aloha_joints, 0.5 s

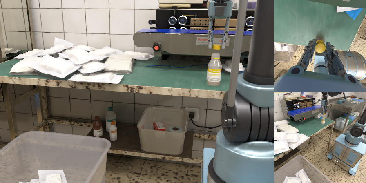R joints 81 -5 109 1 91 -166, 333 -470 647, 0 1 -100, -100 9 0, 35. Camera 397 677 828, 21 -92 -33, -98 -22 0
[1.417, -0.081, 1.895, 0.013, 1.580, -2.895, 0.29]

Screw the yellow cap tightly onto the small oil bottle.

[1.412, -0.088, 1.903, 0.013, 1.579, -2.889, 0.21]
